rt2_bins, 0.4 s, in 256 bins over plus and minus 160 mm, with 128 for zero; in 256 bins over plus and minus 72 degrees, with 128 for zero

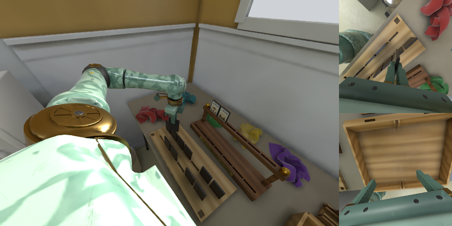R 352 -355 981, 1 0 -100, 1 -100 0, 110. L 386 392 955, 0 0 -100, 90 45 0, 7. Base. Camera 107 66 1406, 45 58 -68, 79 -61 0

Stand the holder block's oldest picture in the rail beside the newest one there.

0 128 128 128 128 128 128 1 177 81 152 128 128 201 255 128 128 128
